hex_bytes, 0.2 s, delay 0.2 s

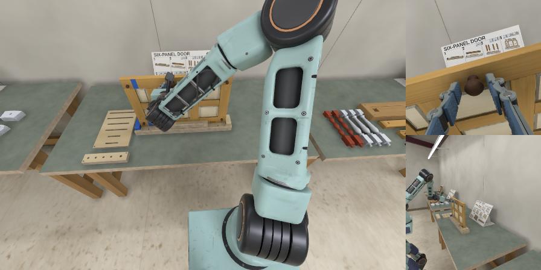R -135 405 576, -7 31 95, 100 1 7, 46. Base. Camera 729, 0 79 61, 100 0 0

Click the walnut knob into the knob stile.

8178196F37FD7C97FCAB3800800800
